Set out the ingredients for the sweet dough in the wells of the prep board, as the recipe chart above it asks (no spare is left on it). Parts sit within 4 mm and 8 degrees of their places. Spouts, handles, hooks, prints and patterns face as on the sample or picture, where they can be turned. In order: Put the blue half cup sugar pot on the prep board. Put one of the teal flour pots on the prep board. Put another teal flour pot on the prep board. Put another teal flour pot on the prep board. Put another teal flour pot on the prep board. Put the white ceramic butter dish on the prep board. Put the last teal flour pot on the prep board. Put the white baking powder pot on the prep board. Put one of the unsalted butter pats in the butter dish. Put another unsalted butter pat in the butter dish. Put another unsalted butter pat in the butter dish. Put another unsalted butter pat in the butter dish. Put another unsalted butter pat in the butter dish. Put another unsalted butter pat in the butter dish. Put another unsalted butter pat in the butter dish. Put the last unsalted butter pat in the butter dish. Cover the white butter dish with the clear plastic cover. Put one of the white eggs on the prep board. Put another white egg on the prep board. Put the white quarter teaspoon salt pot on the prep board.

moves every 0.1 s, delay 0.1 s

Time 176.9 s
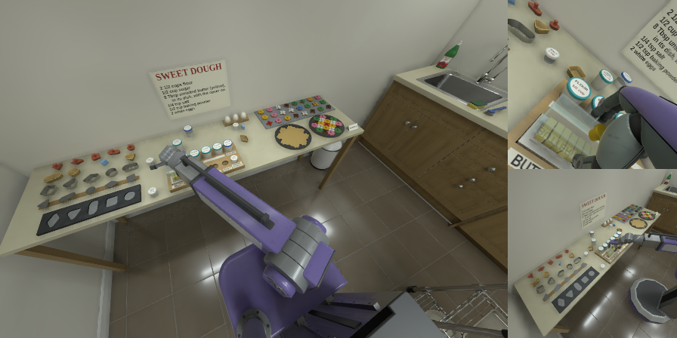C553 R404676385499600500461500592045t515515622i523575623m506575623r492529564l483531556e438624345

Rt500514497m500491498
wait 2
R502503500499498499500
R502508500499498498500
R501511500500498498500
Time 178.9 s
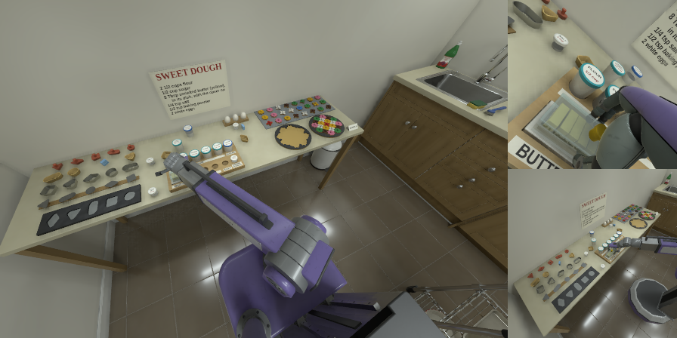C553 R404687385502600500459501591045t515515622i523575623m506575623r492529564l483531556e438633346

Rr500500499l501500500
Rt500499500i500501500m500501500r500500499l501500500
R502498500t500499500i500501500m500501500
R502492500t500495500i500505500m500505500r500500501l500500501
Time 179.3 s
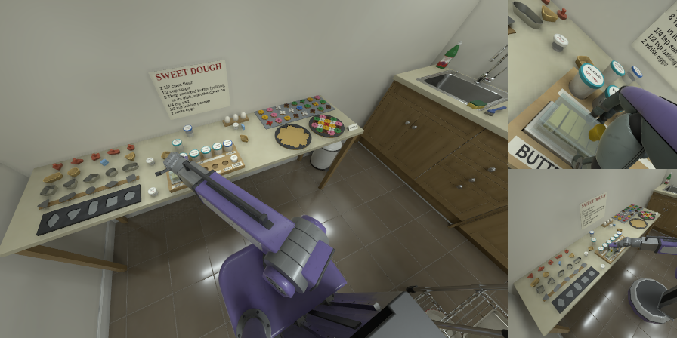C553 R404687385502600500459501591049t515513622i523577623m506577623r492529564l483531556e438633346

R501483500t500493500i500509500m500510500r500501505l500500506
R501471499t500491500i500511500m500512500r500501506l500500510
R501464499i500510499m500510500l500500506
R501466500t500497500r499501503l499501508
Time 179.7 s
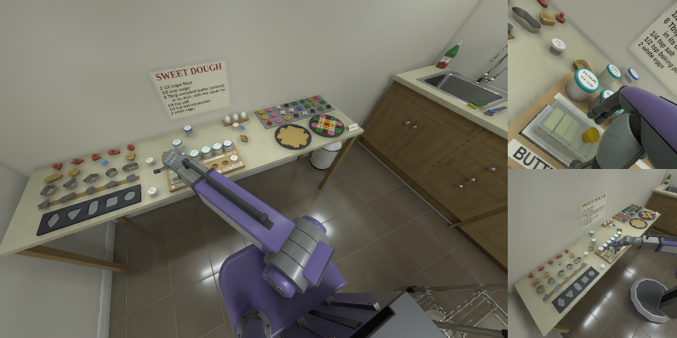C553 R404679385502600500459501591068t515504622i524588623m506588623r492530570l483531562e438625345

R501474500r499501503
R501485500r499501503l500501506
Rr500501503
Rt500501500r500501503
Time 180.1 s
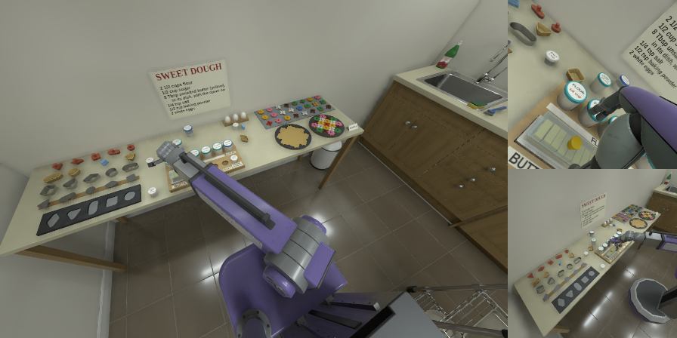C553 R404671385502600500459501591074t515503622i524592622m506592623r491531575l482531568e438620345

Rr500500502l500501502
hold
B501498500
B505491500
B510481500
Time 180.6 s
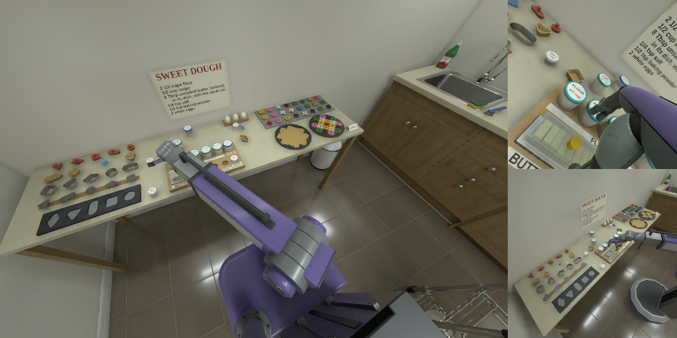C553 R404671385502600500459501591073t515503622i524592622m506592623r491531578l481532570e438620346

B515471500
B519462500
B524454500
B527448500
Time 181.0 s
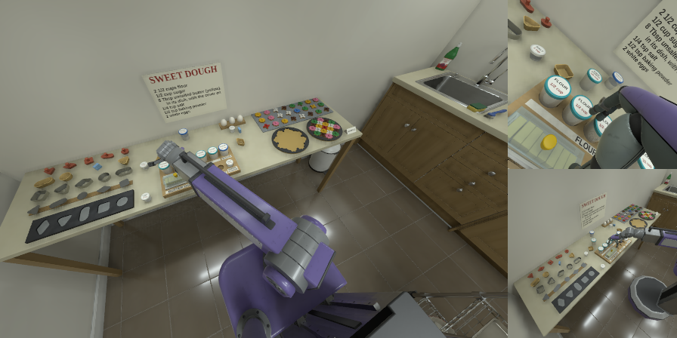C553 R401672382502600500457501590073t515503622i524592622m506592623r491531578l481532570e436621343

B529444501
B531441501
B531440500
B531440500
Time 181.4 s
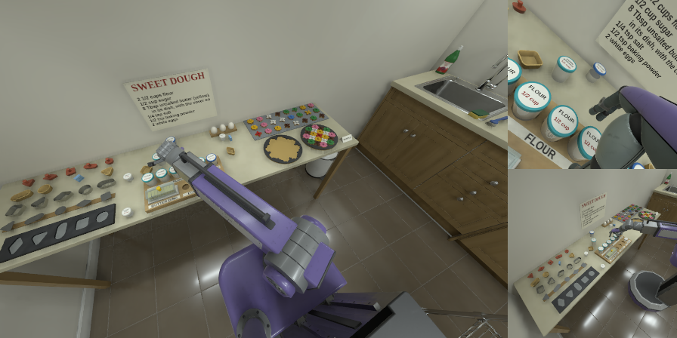C553 R407671390502600500458501591073t515503622i524592622m506592623r491531578l481532570e443620354

B529444500
B528447500
R501499500 B524453500
B520461500
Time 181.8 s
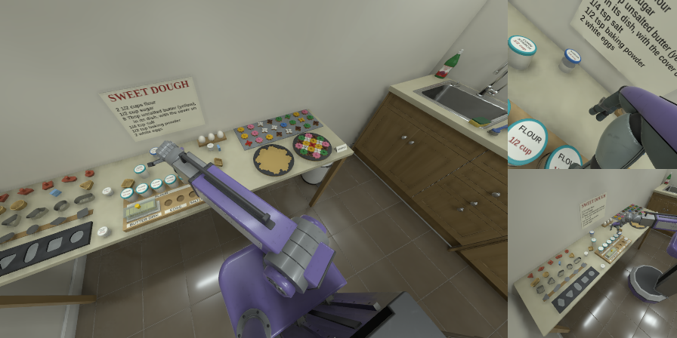C554 R404670387502600500458501591073t515503622i524592622m506592623r491531578l481532570e438619348

B516469500
B511479500
B505490500
hold
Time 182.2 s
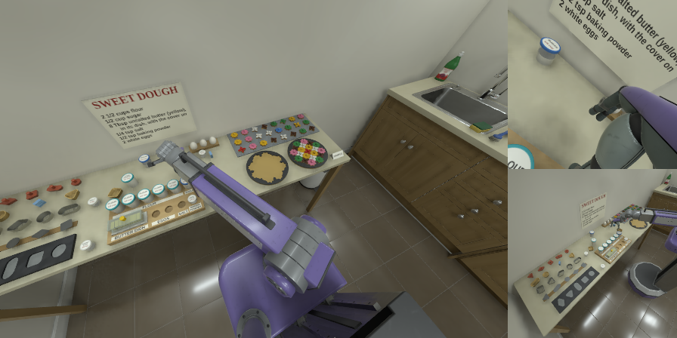C553 R406672389501600499458501591073t515503622i524592622m506592623r491531578l481532570e440620349

hold
hold
hold
hold
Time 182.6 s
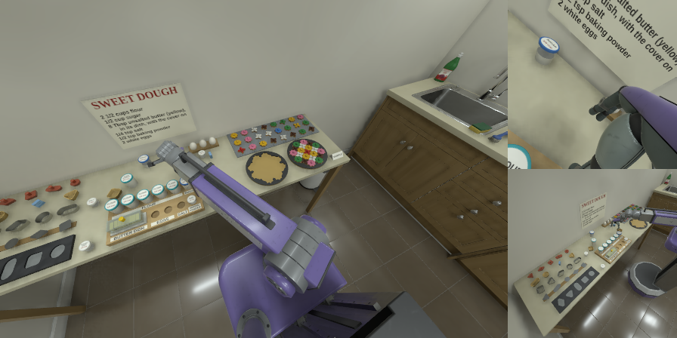C553 R406671389502600500458501591073t515503622i524592622m506592623r491531578l481532570e440620350

hold
R502499501
R504500507500502500500i500499500
R508501515500505500500
R513502527500510500500
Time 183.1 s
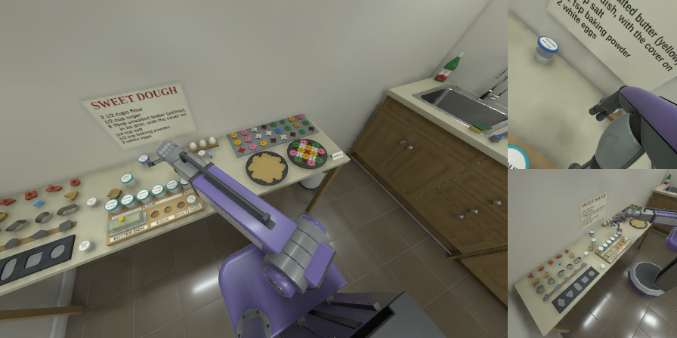C553 R406671388502600500460501592073t515503622i524591622m506592623r491531578l481532570e439620349

R517504538500515500500
R521505548500520501500
R524506552501524501500
R525506554501527500500
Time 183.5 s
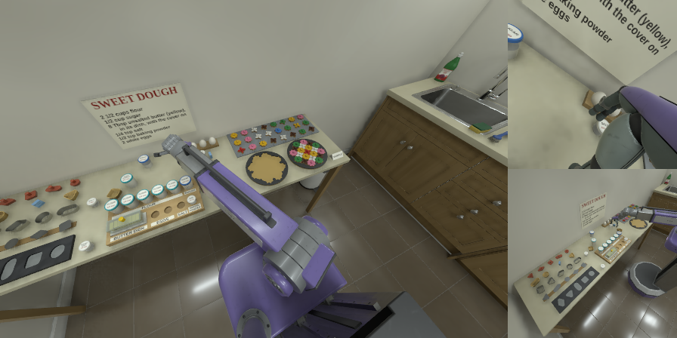C553 R412673402501600499478501598072t515504622i524591622m506592623r491531578l481532570e440622359

R525506554501528500500
R524506554501528500500
R524506554501527500500
R525506555501527500500
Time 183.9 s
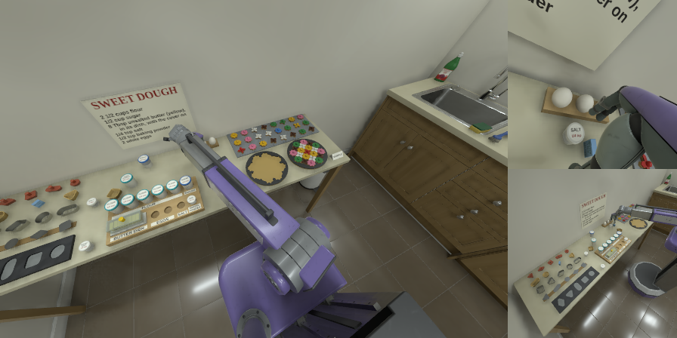C553 R421676423500600499515501599072t515504622i524591622m506592623r491531578l481532570e438624377

R525507555501526500500
R523508551501522500500
R520508545501518499500
R515509532500511499500
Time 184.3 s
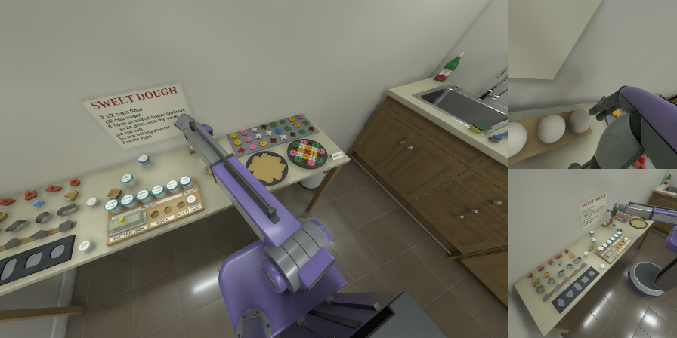C553 R431679445499600499547501588072t515504622i524591622m506592623r491531578l481532570e437627398

R510509520
R505506509501501500500
hold
hold
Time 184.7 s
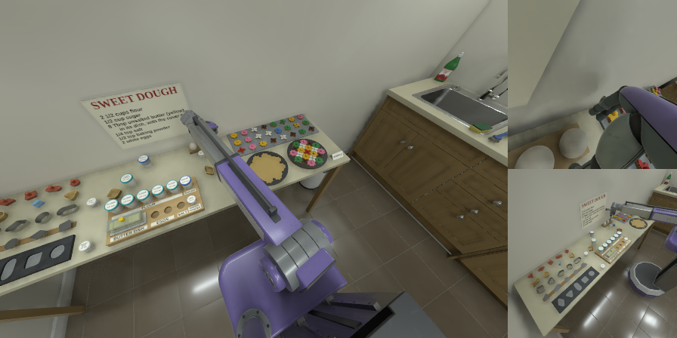C553 R435683454500600500556500583072t515504622i524591622m506592623r491531578l481532570e437631408

R501499499
hold
hold
hold
R501498499
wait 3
R501510499t500503500i500493501m500497500
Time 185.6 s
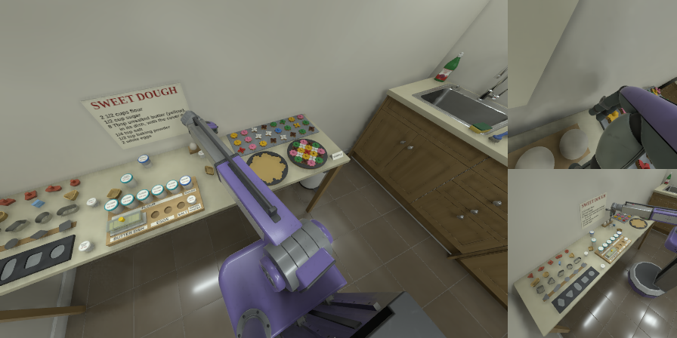C553 R435683454500600500556500583072t515504622i524591622m506592623r491531578l481532570e437631408

R501521499t500507500i500489501m500493500
R501525499t500510500i500487501m500490500
R501522499t499510500i500491500m500489500
R501515499t499508500i500494500m500489500
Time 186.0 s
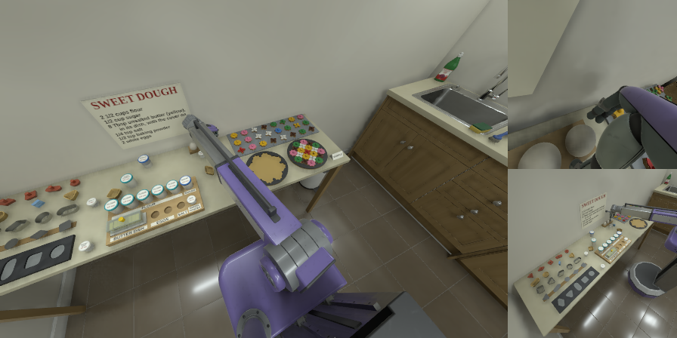C553 R435690454500600500556500583058t516510622i524580623m506585623r491531578l481532570e437637408

R501509499t500506500m500494500
Rt500505500i500496500m500494500
Rt500497499i500493499m500498499
R501499500t500499499i500491499m500497499r500500498l501500499
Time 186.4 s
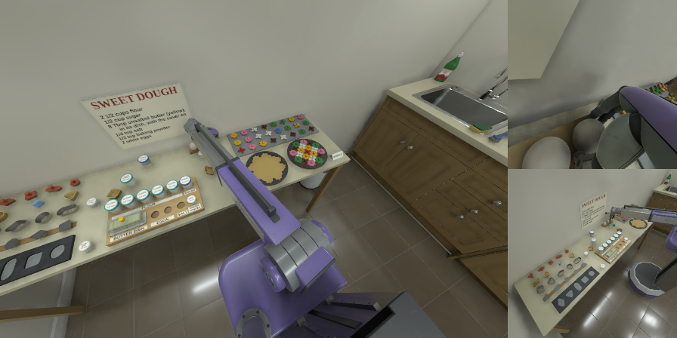C553 R435694454500600500556500583042t515519622i524575624m506575623r491531578l481532570e437641408

Rt501505499i499491499m500496499r500499496l502499496
Rt501509499i499492499m500495499r500499496
R501497499r500499496l502500496
R501490499t501510498i499490499m500494499r500499496l502500496
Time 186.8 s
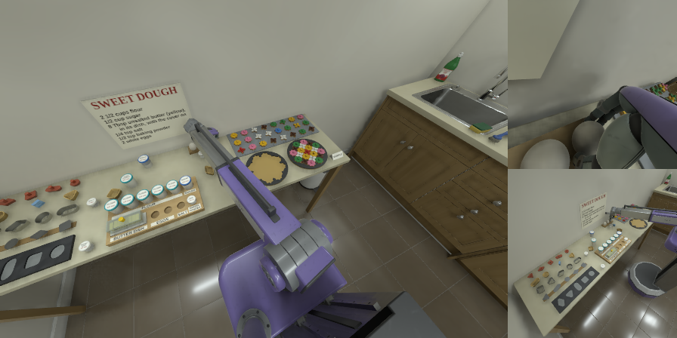C553 R435694454500600500556500583039t515517622i524571623m506572622r491531575l482531567e437641408

R501479498t501508498i499491499m500496499r500499496l501500496
R499465493m500497500r500499496l501499496
R495456485499499501500t501507499i500494499m500498500r500499496l501499496
R489457471499498501500r500499496l501500497
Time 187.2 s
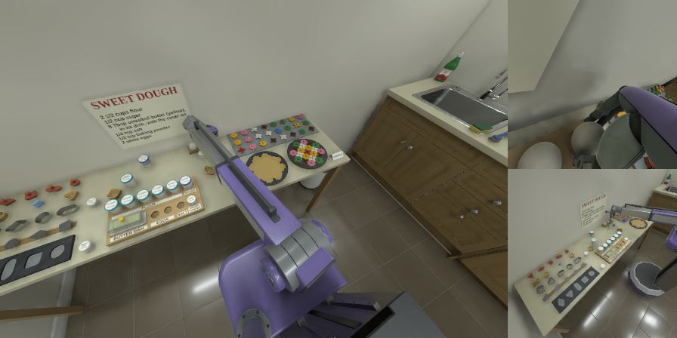C553 R435687453500600500556500583039t515516622i524569623m506570622r492530571l483531562e437635407

R484464458500498500500r500500496
R480476448500498499500t501506499i499495499l500501501
R478485444500497500500t501504499m500499499r500501499l500500502
R478494442500497500500m500499500r500501501l500500504
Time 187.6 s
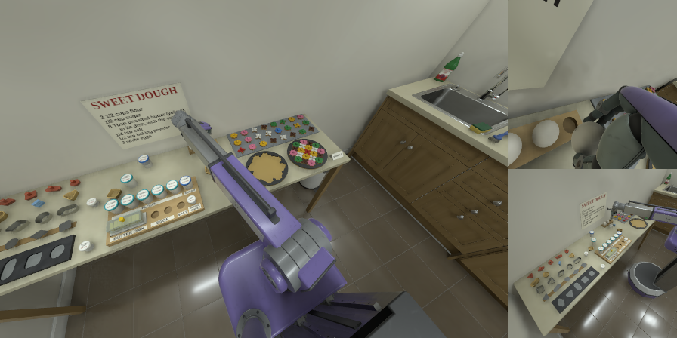C553 R428673439500600500554500584039t515516622i525569623m506570623r492529568l484531559e433622393

R478497441500497500500t500504500l500500504
R477499441499497500500t500506499
R477499442499497501500m500498499l501500501
R478499442499497500500t501507499r500499498
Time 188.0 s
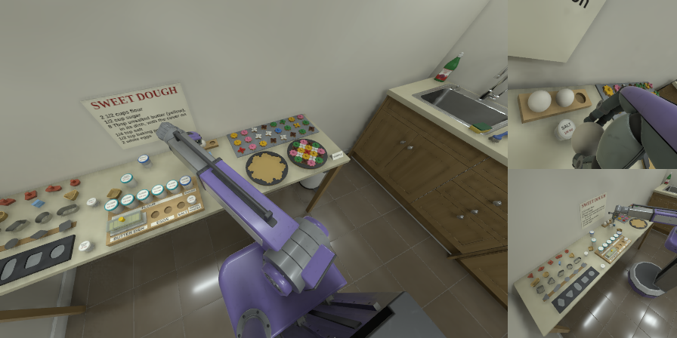C553 R419672416500600500550500586039t515515622i524569623m506570623r492530570l483531562e427621372

R478499442499497500500t501506499
R477499441499497500500t501507499
R477499441499497501500t501509499i499494500r500500497l501501500
R478498442500497500500m500498500l501501499
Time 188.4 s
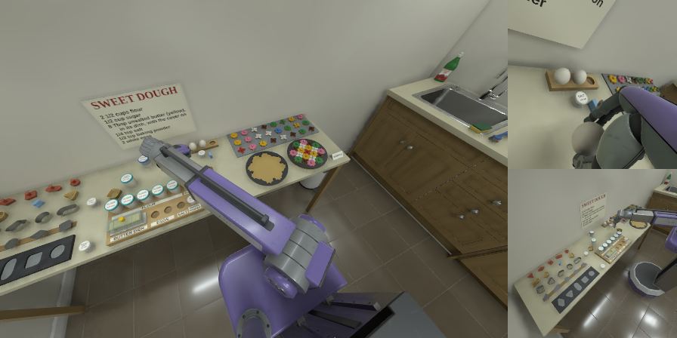C553 R409672393500600500547500588039t515515622i524569623m506570622r492529569l483530561e420621352

R477498442500497500500t501508499i499494499r499500497
R477499442499497500500t501506499i499494499
R477499442t501504500i499495499m500499500r499500499l500500502
R477499442499498500500t501503500i499496499r500500501l500500503
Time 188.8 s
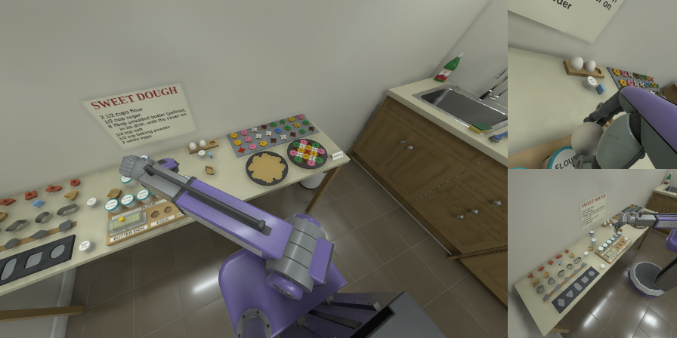C553 R400672371500600501542499591039t515515622i524569624m506570623r492530568l483531560e415621333

R476499442499497500500r500500503l500500505
R477502443t501503500r500500504l501500505
R478508444499498501500i500497500r500501503l501501505
R481519452499498501500r500501502
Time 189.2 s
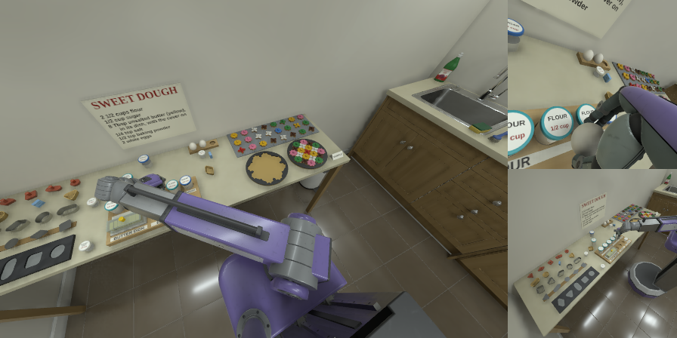C553 R391672348500600500539500592040t515514622i524568623m506570623r492530571l482531564e408621314

R486529463499498500500t500504499l500501502
R491531478
R496525490t500503499m500501500
R500514497l500500502
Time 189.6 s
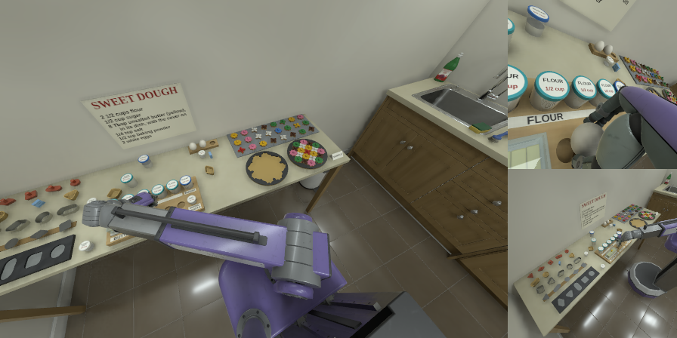C553 R385682333500600500537500593040t515514622i524569624m506570623r492531574l482531566e403629301

Rr500500501
hold
hold
hold
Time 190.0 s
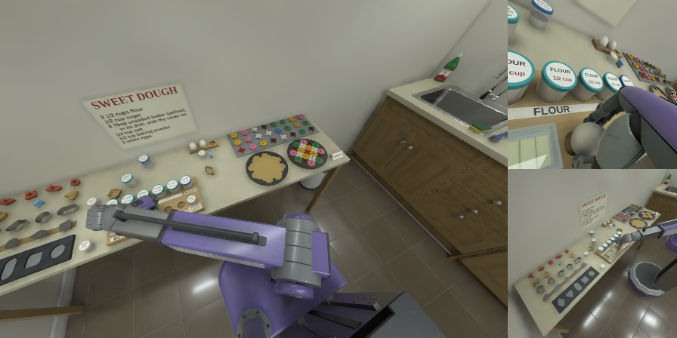C553 R384686332500600499537501593040t515515622i524569624m506571623r492531575l482531568e403633301

hold
R501499501m500499500
hold
R501499501
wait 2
R500503503496499499500
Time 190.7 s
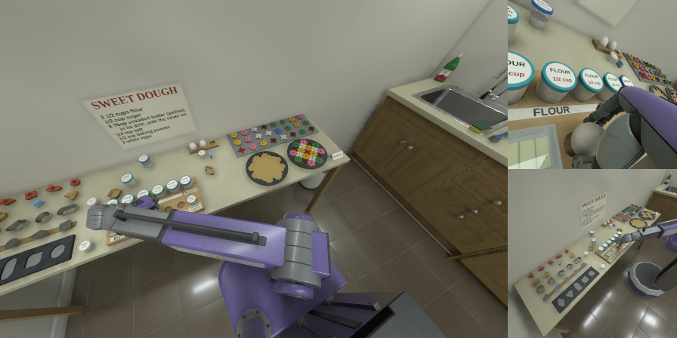C553 R384686332500600499537501593040t515515622i524569624m506570623r492531575l482531568e403632301

R500508505492499497500t500501500l501501501
R501512504492500497500r499500501
R501513502m500501500
R501509500l500500501
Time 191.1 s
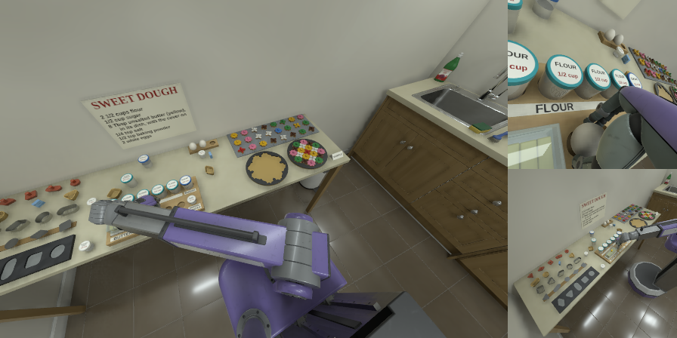C553 R384689333503600491537507593040t515514622i524569624m506570623r491531576l482532568e401634305

hold
hold
hold
R502502500
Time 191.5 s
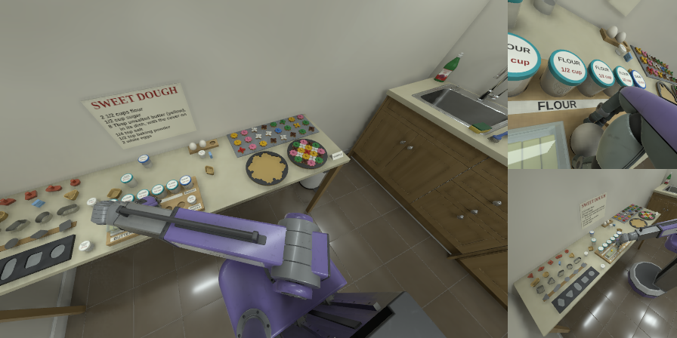C553 R384691333503600491537507593041t515514622i524568624m507571623r491531577l482532569e401636305

R502505501499500500500
R502504501l501501501
hold
hold
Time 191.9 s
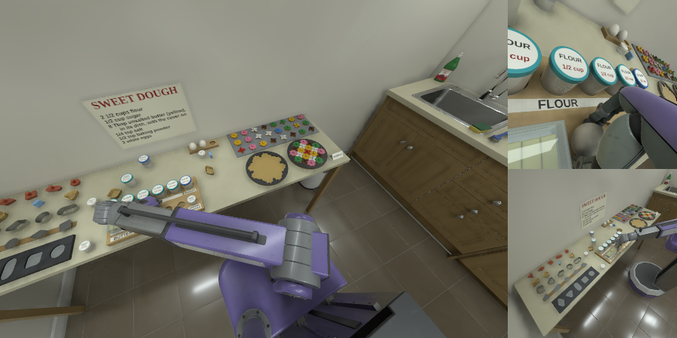C553 R385693333503599490537508593041t515514622i524568624m507571623r491531577l482532569e401637306

R501500500500501500500t500501500i500499500
Rt499500500i500499500l500499500
R501500500500501500500t500499500i500501500m500501500
hold
Rt500499500i500502500m500502500
R501498500t500498500i500503500m500502500l500501500
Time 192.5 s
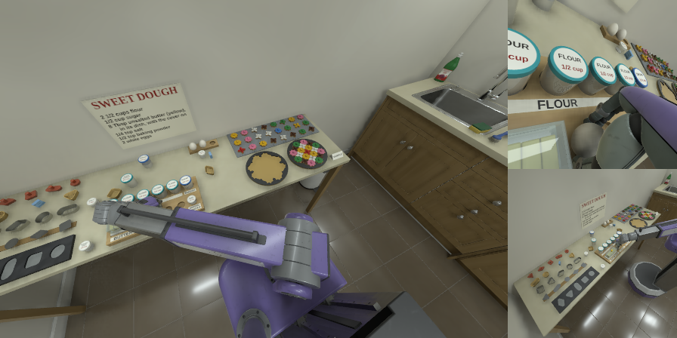C553 R385693333503599490538508592043t515512623i524568624m507572623r491531577l482531569e401637306

R501491500500499500500t500495500i500510500m500505500
R501481500t500494500i499511499m500509500r500500501l501501501
R501472500500499500500t500493500i499513499m500512500
R501468500t500494500i500512499m500511500l501500502
